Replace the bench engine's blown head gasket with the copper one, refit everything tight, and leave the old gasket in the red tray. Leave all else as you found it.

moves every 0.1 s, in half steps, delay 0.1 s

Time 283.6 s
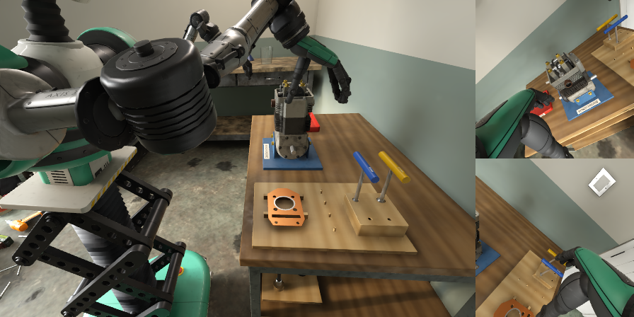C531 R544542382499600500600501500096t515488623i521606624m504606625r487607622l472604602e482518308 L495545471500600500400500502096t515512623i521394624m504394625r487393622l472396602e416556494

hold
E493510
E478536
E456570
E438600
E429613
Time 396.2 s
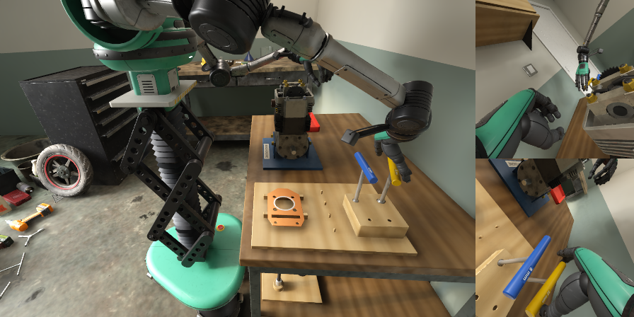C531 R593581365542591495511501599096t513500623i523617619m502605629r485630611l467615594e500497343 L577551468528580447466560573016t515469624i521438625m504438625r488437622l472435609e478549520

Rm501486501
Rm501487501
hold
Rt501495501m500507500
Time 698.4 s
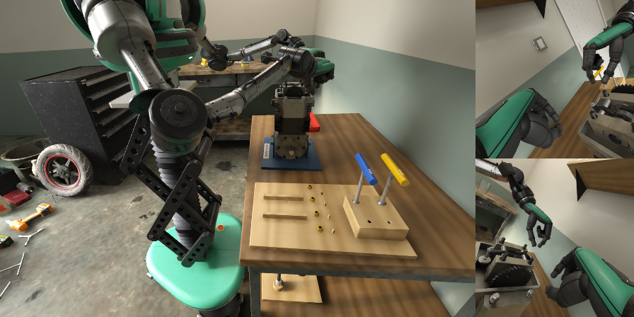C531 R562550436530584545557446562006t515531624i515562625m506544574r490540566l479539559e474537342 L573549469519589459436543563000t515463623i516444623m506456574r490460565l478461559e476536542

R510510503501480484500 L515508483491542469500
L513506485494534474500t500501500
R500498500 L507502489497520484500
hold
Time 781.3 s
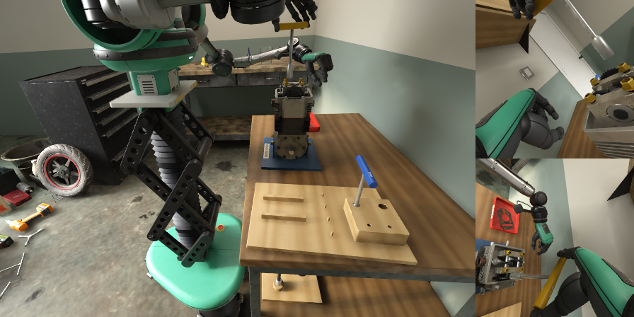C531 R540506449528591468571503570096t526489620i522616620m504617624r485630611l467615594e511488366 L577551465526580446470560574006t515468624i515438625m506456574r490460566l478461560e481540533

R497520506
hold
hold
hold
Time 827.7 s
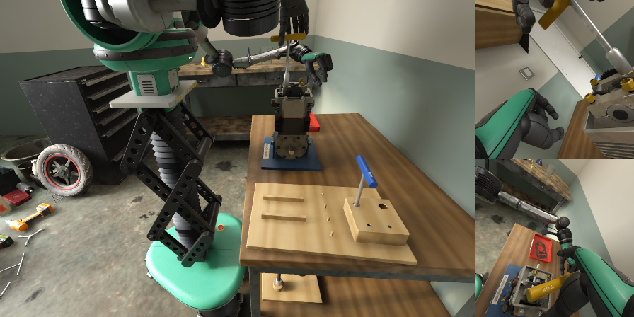C531 R539517453497600498540503591096t515478619i522617619m504635616r485630611l467615594e507493355 L577551465526580446470560574006t515468624i515438625m506456574r490460566l478461560e481541533

hold
R498482500498504498500
R498466500495512494500
R496464502489528487500
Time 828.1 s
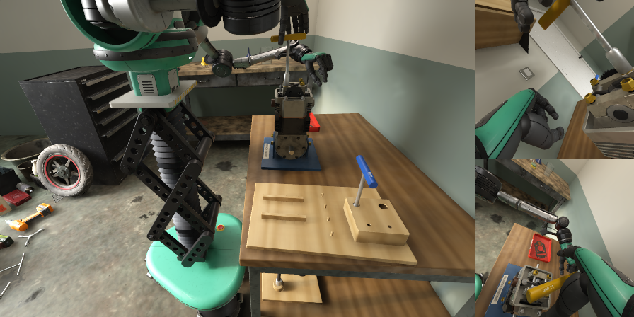C531 R539514453499600496543504590096t515478619i522617619m504635616r485630611l467615594e507491355 L577551465526580446470560574006t515468624i515438625m506456574r490460566l478461560e481541533

R496478504482542482500
R494488505476550478500
R495492507476552476500
R495492507476554474500e512442563
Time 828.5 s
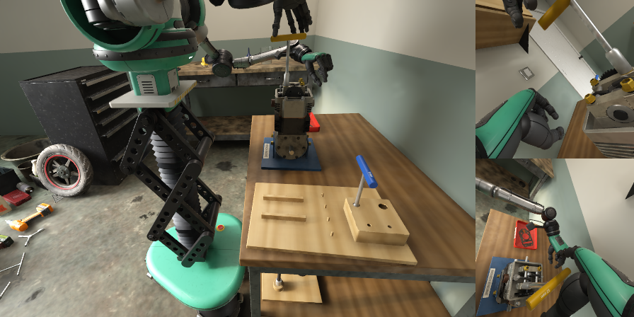C531 R539511453509598481570508571096t515478619i522617619m504635616r485630611l467615594e509481362 L577551465526580446470560574006t515468624i515438625m506456574r490460566l478461560e481541533

R497492506476552476500e508440570
R498496502478546478500
R498504500482538484500e499456556
R500514496489522489500
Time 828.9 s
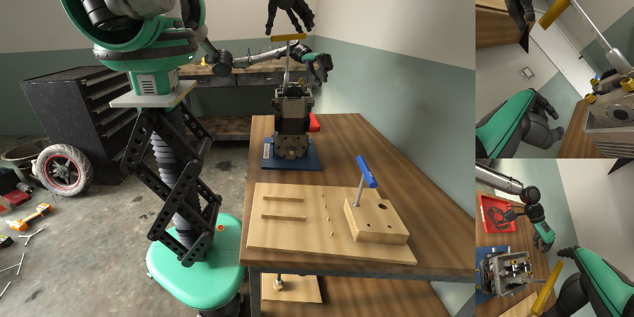C531 R539510453514592464588505546096t515478619i522617619m504635616r485630611l467615594e510473372 L577551465526580446470560574006t515468624i515438625m506456574r490460566l478461560e481541533

R503518490e497484506
R503514492e497492494
R501506494500500500500
R498502498
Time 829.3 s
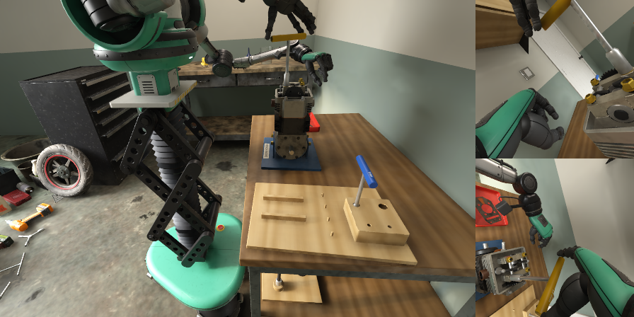C531 R539513452514591460591503540096t515478619i522617619m504635616r485630611l467615594e510468375 L577551465526580446470560574006t515468624i515438625m506456574r490460566l478461560e481541533

hold
hold
hold
R500500500
hold
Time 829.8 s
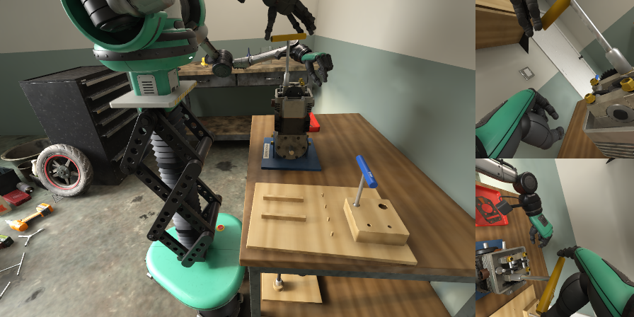C531 R539513452514590460592503540096t515478619i522617619m504635616r485630611l467615594e510468375 L577551465526580446470560574006t515468624i515438625m506456574r490460566l478461560e481541533

hold
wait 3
Rm500494504
Rt500509504m500480509
Rt499520505m500480509
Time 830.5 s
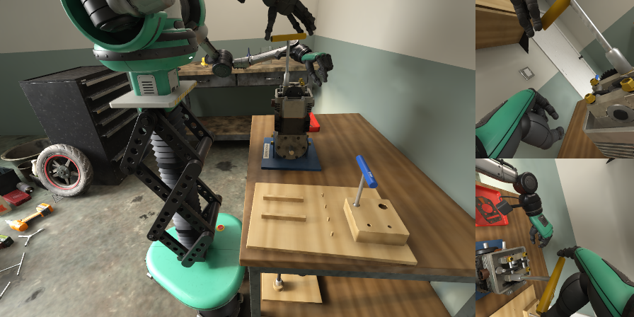C531 R539513452514590460592503540096t515479619i522617619m504631619r485630611l467615594e510468375 L577551465526580446470560574006t515468624i515438625m506456574r490460566l478461560e481541533

Rt499520504m500483505
Rt498517501m500485503
Rt502514501m500480505
Rt501512501
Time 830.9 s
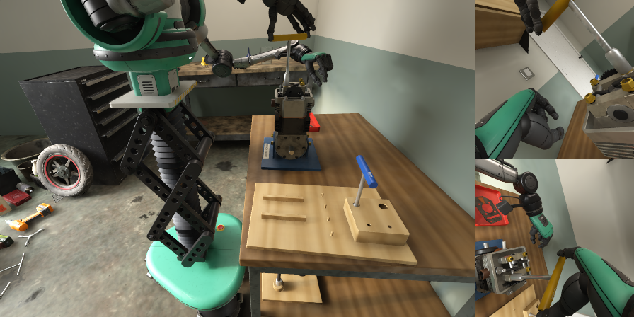C531 R539513452514590460592503540096t515490621i522617619m504620623r485630611l467615594e510468375 L577551465526580446470560574006t515468624i515438625m506456574r490460566l478461560e481541533

Rt501512502
Rt502512502
Rt503512502m500482504
hold
R498498500500502502500
hold
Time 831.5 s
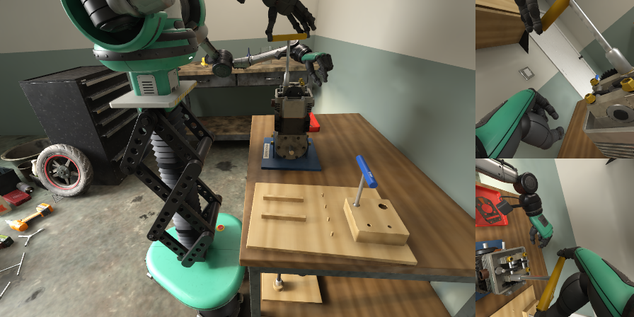C531 R539513452515591460591503541096t519489620i522617619m504618624r485630611l467615594e510468375 L577551465526580446470560574006t515468624i515438625m506456574r490460566l478461560e481541533

R498498498500496500500
R498498496502482498500
R497498494502480498500
R498496496502488500500
R500492498
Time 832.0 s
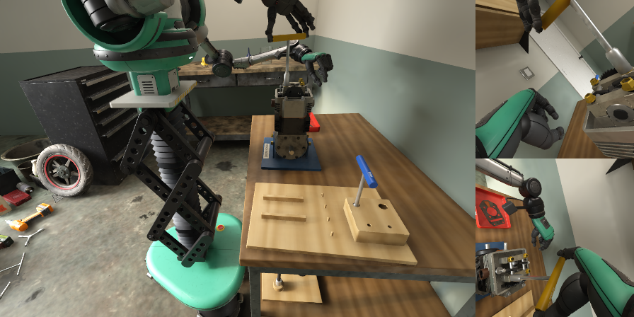C531 R539513451520591463587501550096t521489620i522617619m503617624r485630611l467615594e509469370 L577551465526580446470560574006t515468624i515438625m506456574r490460566l478461560e481541533

R500486500
R500480500
R498474500
R507474505
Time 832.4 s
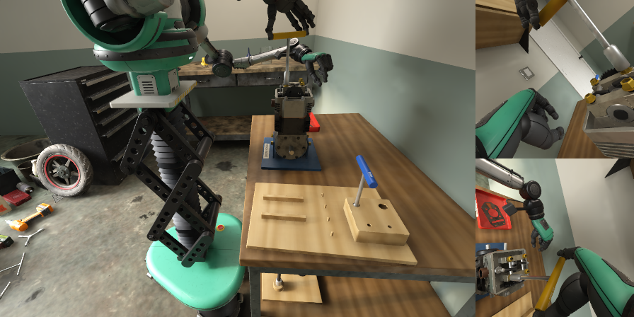C531 R539511451520591463587502550096t522489620i522617619m503617624r485630611l467615594e509469370 L577551465526580446470560574006t515468624i515438625m506456574r490460566l478461560e481541533

R520480516500504500500
R539488531500506500500
R554490543500508498500
R560490547500508498500
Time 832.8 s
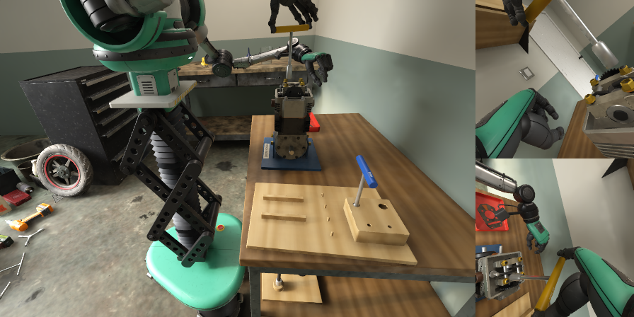C531 R544507455518591463588502548096t522489620i522617619m503617624r485630611l467615594e510467377 L577551465526580446470560575006t515468624i515438625m506456574r490460566l478461560e481541533

R556492543500508498500
R541502530500506500500
R519514514e500500520
R506516503
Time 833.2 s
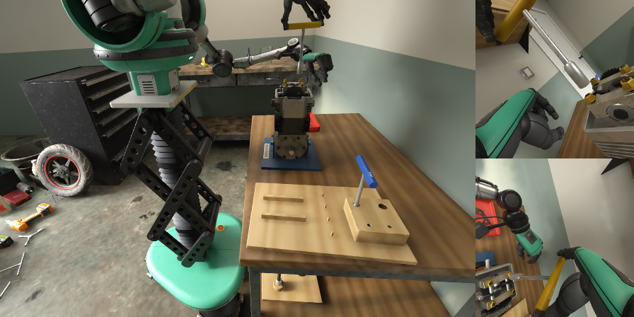C531 R553506462517591461590502543096t522489620i522617619m503617624r485630611l467615594e510468385 L577551465526580446470560574006t515468624i515438625m506456574r490460566l478461560e481541533

R500508500
hold
hold
hold
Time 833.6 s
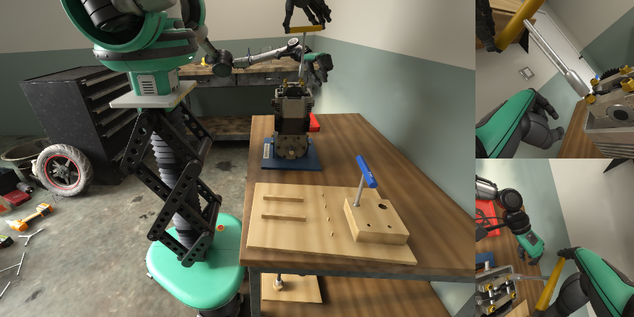C531 R554509463517591462590502543096t522489620i522617619m503617624r485630611l467615594e510468386 L577551465526580446470560574006t515468624i515438625m506456574r490460566l478461560e481541533

R500500498500498498500
R498502498498494498500
R498504498
hold
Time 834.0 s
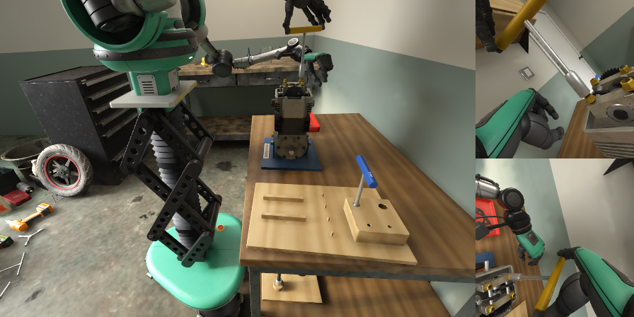C531 R554509463518590461589501545096t522489620i522617619m503617624r485630611l467615594e510468385 L577551465526580446470560574006t515468624i515438625m506456574r490460566l478461560e481541533

R500502500
hold
hold
hold
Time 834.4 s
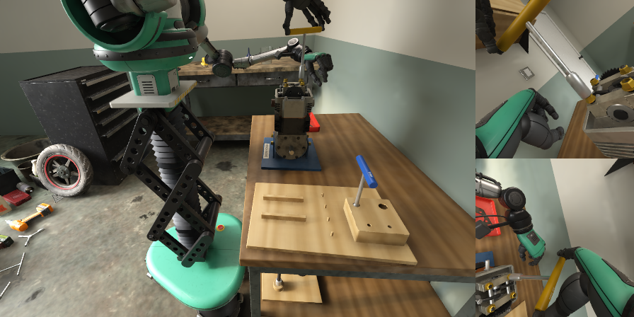C531 R554510463518590461589501545096t522489620i522617619m503617624r485630611l467615594e510468385 L577551465526580446470560574006t515468624i515438625m506456574r490460566l478461560e481541533

R500500500500498502500
hold
R500500500
R500502500
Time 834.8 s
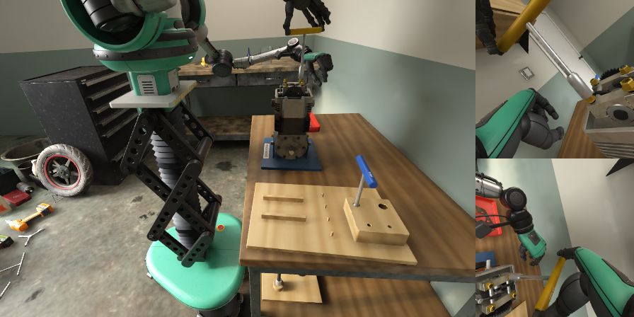C531 R554510463518590461589502546096t522489620i522617619m503617624r485630611l467615594e510468385 L577551465526580446470560574006t515468624i515438625m506456574r490460566l478461560e481541533

R500504500
R498504500
R498502500
hold
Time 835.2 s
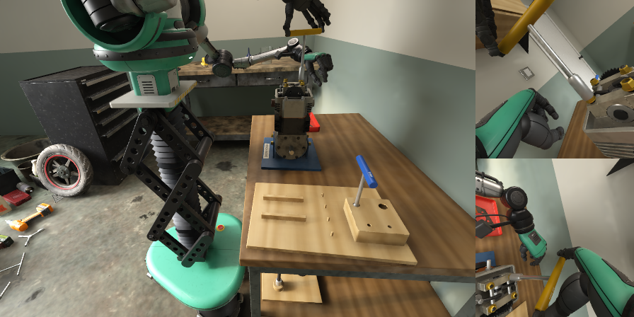C531 R554511463518590461589502546096t522489620i522617619m503617624r485630611l467615594e510469385 L577551465526580446470560574006t515468624i515438625m506456574r490460566l478461560e481541533

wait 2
R500502500
R500504500500504500500
R502504500500518500500
R502502502500534500500
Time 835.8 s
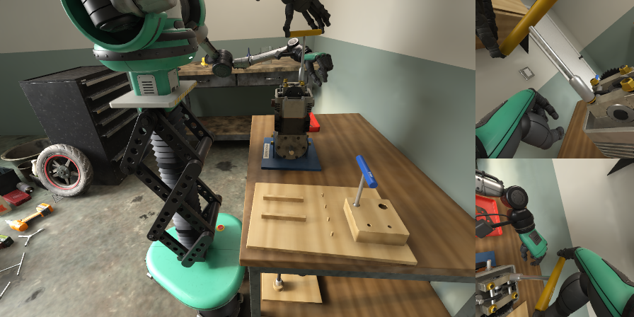C531 R554512463517590461590502544096t522489620i522617619m503617624r485630611l467615594e510469386 L577551465526580446470560574006t515468624i515438625m506456574r490460566l478461560e481541533

R504500502500544500500
R504500502500544500500
R504500502500530500500
hold
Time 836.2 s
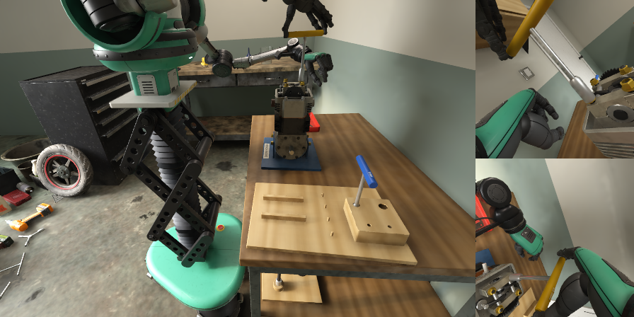C531 R555512463506591458598503521096t521488620i522617619m503617624r485630611l467615594e510469393 L577551465526580446470560574006t515468624i515438625m506456574r490460566l478461560e481541533

R500500498
hold
hold
Rt516496498i501509494m500515494
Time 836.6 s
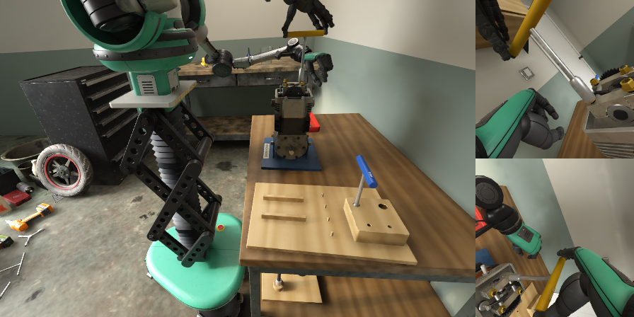C531 R555512463504591458599503515096t521488620i522617619m503617624r485630611l467615594e510470395 L577551465526580446470560574006t515468624i515438625m506456574r490460566l478461560e481541533

Rt512487496m501520490
Rt504486496i501508495m502520490
Rt492489498i501508495m501513493
Rt488493498m500502499
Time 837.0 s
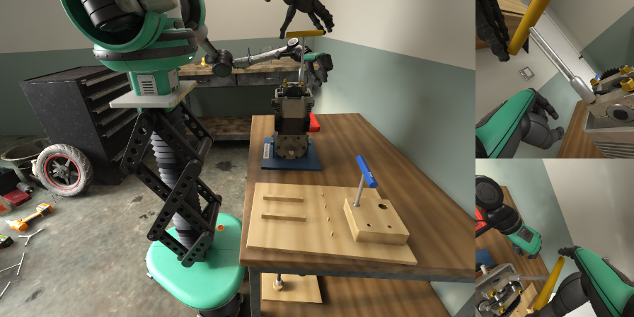C531 R555512463504590458599503515096t532478617i523623616m504635616r485630611l467615594e510470395 L577551465526580446470560574006t515468624i515438625m506456574r490460566l478461560e481541533

Rt490495498m500497502
Rt493497498
Rm500498502
Rm500499501
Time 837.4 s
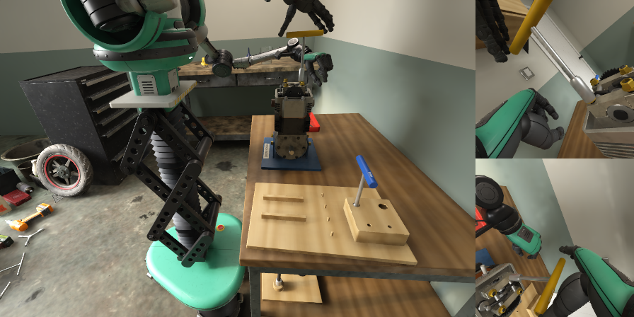C531 R555512463504591458599503515096t519471615i524628613m504636616r485630611l467615594e510470395 L577551465526580446470560574006t515468624i515438625m506456574r490460566l478461560e481541533

hold
Rt499499500
hold
hold
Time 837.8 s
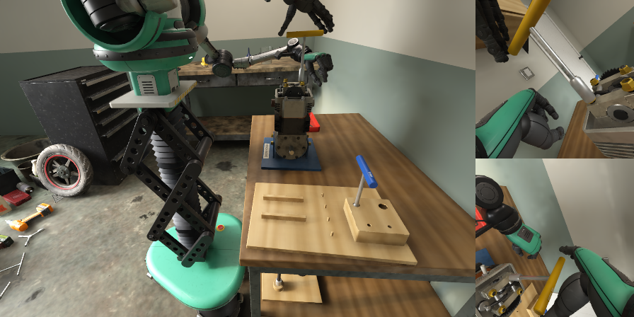C531 R555512463504591458599503515096t518474617i524628612m504635617r485630611l467615594e510470395 L577551465526580446470560574006t515468624i515438625m506456574r490460566l478461560e481541533

R495494512510478495500
R492492523517456488500
R495492514523442486500e508508415
R502494500525438486500e505516397
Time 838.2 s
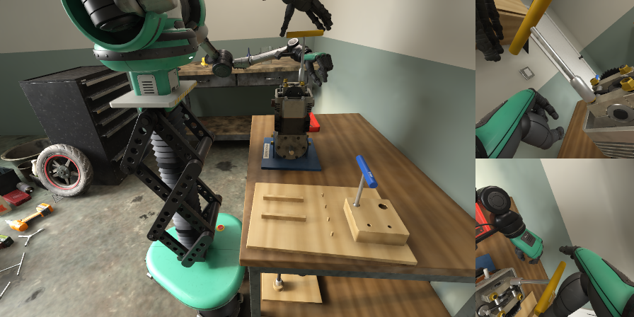C531 R554511466516593466594496534096t517475618i524628612m504635617r485630611l467615594e511470386 L577551465526580446470560574006t515468624i515438625m506456574r490460566l478461560e481541533

R516490497527434486500
R523488508527436486500
R511488533523446488500
R495492559517460492500
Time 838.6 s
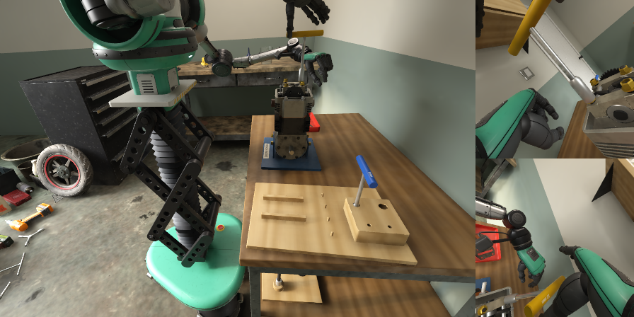C531 R558509468534594494570479568096t517474617i524628612m504635617r485630611l467615594e510476369 L577551465526580446470560575006t515468624i515438625m506456574r490460566l478461560e481540532

R499496580510478495500e508506541 Le500502500
R520498589t500495497
R551500574t500494496
R576500545t501494496
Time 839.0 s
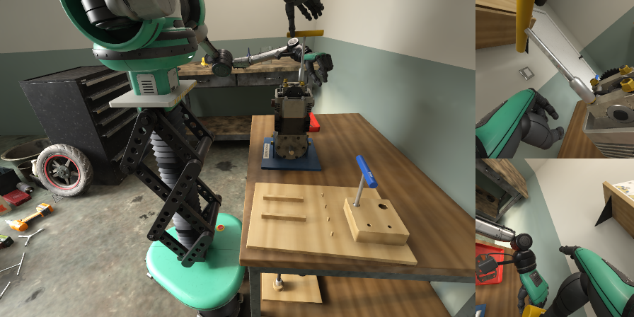C531 R559508482537593504560473576096t517472616i524628612m504635617r485630611l467615594e512477377 L577551465526580446470560574006t515468624i515438625m506456574r490460566l478461560e481540532

R589502504
R585500468
R564500434e501504464
R541500420t500501501
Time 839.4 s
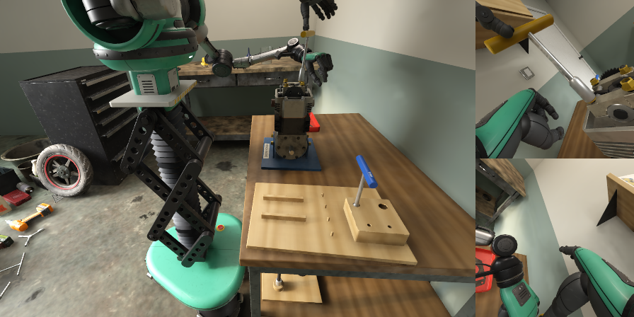C531 R576508484537593504560473575096t519467613i524628612m504635617r485630611l467615594e512479383 L577551465526580446470560574006t515468624i515438625m506456574r490460566l478461560e481540532

R517500440t500502502
Rt500502502
R500498498t500499499
Rt499494496
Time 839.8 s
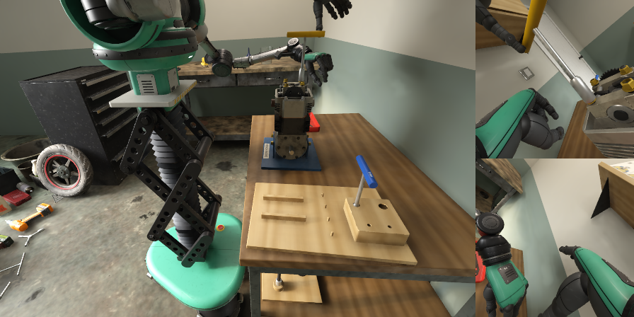C531 R580508474537593505560472575096t520476618i524628612m504635617r485630611l467615594e512480376 L577551464526580446470560575006t515468624i515438625m506456574r490460566l478461560e481540532

Rt499494496
Rt498498499
Rt491499499
R500498496t485500498
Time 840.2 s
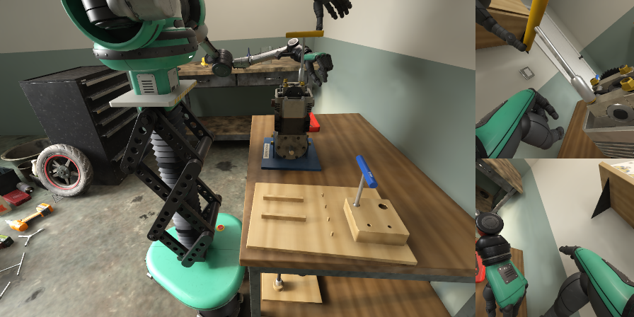C531 R580508475537593505560472575096t519470615i524628612m504635617r485630611l467615594e512480377 L577551465526580446470560574006t515468624i515438625m506456574r490460566l478461560e481540532

Rt484499495
hold
Rt504499500
Rt511499503
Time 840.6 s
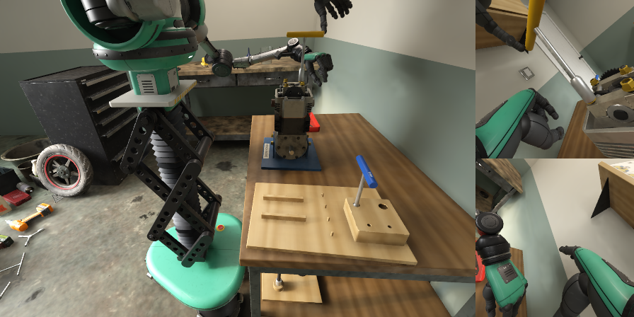C531 R580508474537593505560472575096t502470611i524628612m504635617r485630611l467615594e512480376 L577551465526580446470560574006t515468624i515438625m506456574r490460566l478461560e481540532

Rt511499503
R491502495t506499500
R466508479t502495497
R438514463
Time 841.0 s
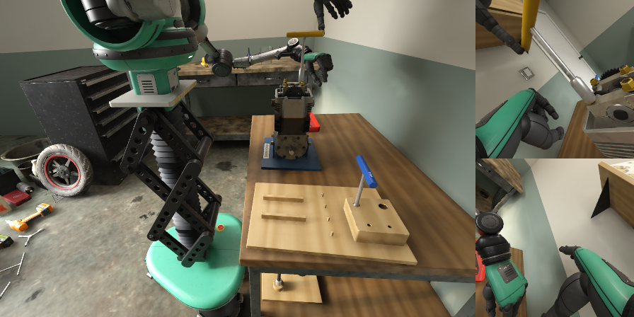C531 R580508474537593505560472575096t514475618i524628612m504635617r485630611l467615594e512480376 L577551465526580446470560574006t515468624i515438625m506456574r490460566l478461560e481540532

R417512465t498497498
R408506484t492498498e490494459
R412500522t489499497
R427500555t487500496
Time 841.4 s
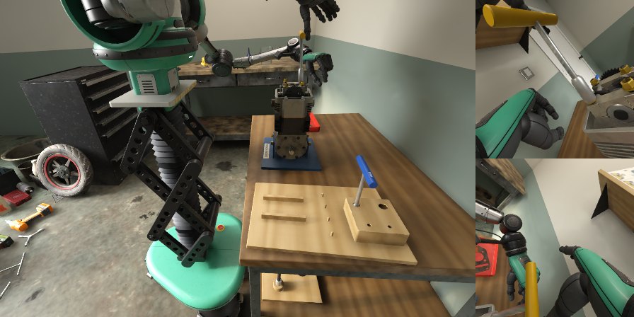C531 R565510468538593505560472575096t511470614i524628612m504635617r485630611l467615594e510480365 L577551465526580446470560574006t515468624i515438625m506456574r490460566l478461560e481540532

R457500582t492499496
R492500591t502499499
R532500583t510500503
R560500565t511502505e503496574
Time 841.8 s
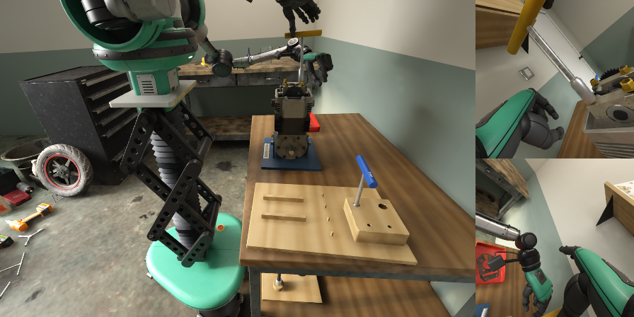C531 R556511484537593504560473575096t501469611i524628612m504635617r485630611l467615594e512479380 L577551465526580446470560574006t515468624i515438625m506456574r490460566l478461560e481541533

R583500529t505505505
R590498494t496507503
R580500455t490505500
R558500429t493500498
